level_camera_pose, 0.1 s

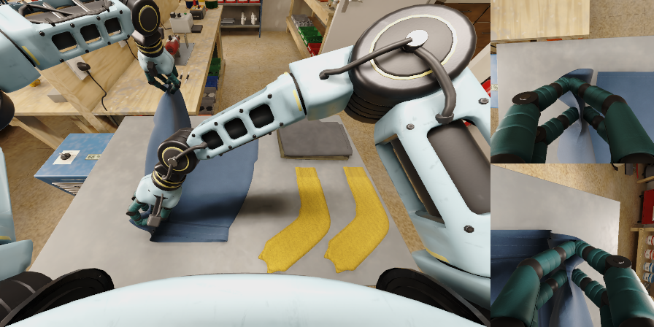R -238 395 127, -59 76 -27, -79 -61 -1, 0, tips 19 -2 132, 19 8 134, -19 5 131, -19 -12 130. L -259 295 521, -17 92 36, 98 18 1, 0, tips 19 2 131, 19 -7 133, -19 2 128, -19 19 130. Base. Head 0 55. Camera 662, 0 82 57, 100 0 0
R440599282441576473421439499000t500500500i500500500m500500500r500500500 L435574380483592536598518501000t500500500i500500500m500500500r500500500 B500500500 E500500

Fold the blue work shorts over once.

R443601282t500515492i500473485m500480488r500518492 L442578381482591537598519501000t500471479i500544463m500531473r500463478
